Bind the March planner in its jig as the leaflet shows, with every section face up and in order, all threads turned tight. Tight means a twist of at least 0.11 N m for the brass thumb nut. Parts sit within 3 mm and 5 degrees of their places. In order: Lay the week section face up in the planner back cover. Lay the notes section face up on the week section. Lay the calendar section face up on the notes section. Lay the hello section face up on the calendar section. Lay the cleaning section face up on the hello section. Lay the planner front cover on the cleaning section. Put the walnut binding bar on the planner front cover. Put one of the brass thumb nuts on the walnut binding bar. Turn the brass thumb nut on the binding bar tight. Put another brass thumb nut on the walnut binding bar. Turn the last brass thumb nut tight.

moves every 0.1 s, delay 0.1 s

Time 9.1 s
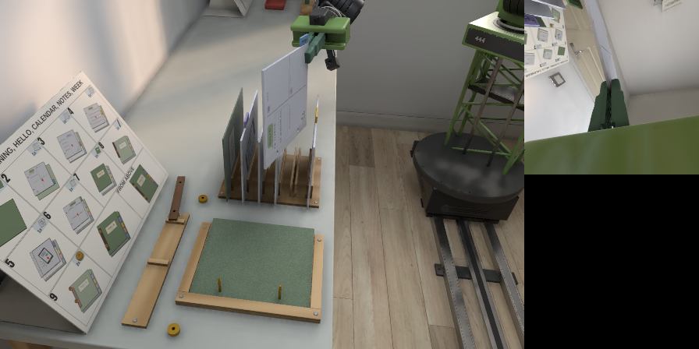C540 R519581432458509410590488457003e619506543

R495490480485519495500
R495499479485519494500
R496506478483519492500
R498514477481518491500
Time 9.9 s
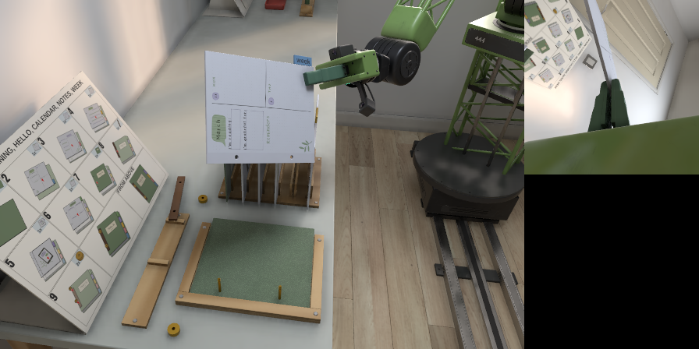C540 R515585413418488445551443436003e630521515

R501551477477512488500
R501555477477512487500
R501558477477511487500
R501560478476511488500
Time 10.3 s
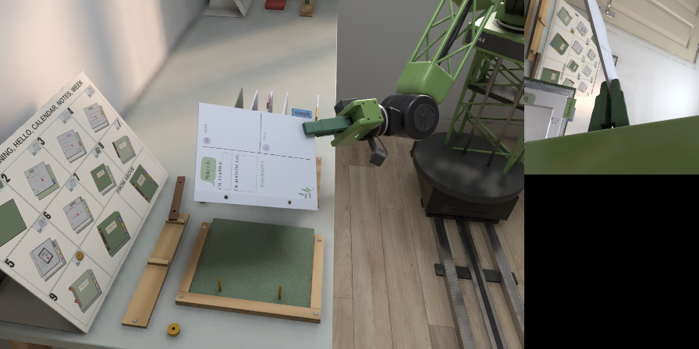C540 R515605403407490464527416452003e632543499

R502563477476511488500
R503562479478510489500
R503558481481508490500
R501547487486506493500
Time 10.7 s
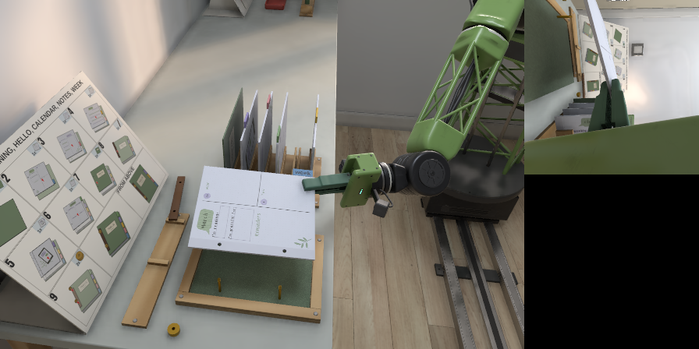C540 R516630393402498481505402481003e635571486

R501534492492504496500
R501517497
R501507499499500500500
hold
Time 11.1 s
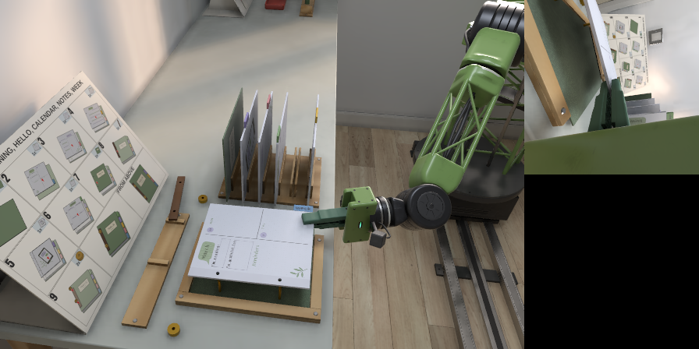C540 R516645389401504488497400494003e636588482

hold
hold
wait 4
R499503500
R500506500
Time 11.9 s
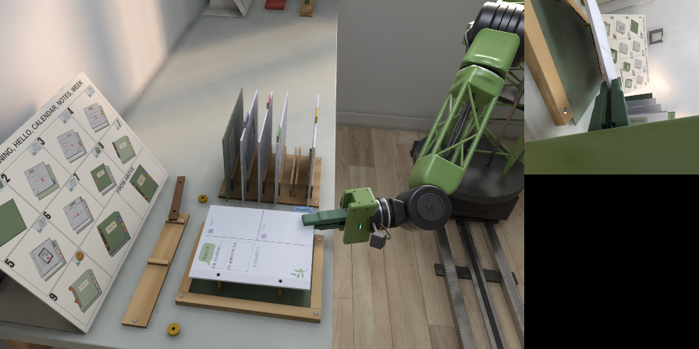C540 R516645389401504487497400495003e636589482

R500509500
R500508500
R500511500
R500512501
